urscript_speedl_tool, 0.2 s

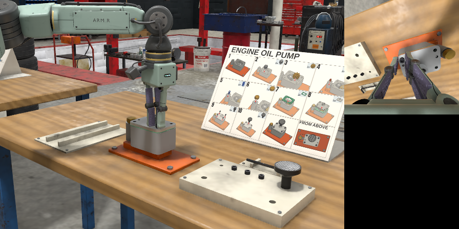R -31 300 990, 0 100 0, -54 0 84, 16. Base. Camera 420, 0 28 96, 100 -1 0

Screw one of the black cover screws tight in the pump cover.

speedl(in_tool([-0.005, 0.001, 0.002, 0.00, 0.03, -2.18]), a=5)
rq_move(221)
set_base([0.000, 0.000, 0.00])
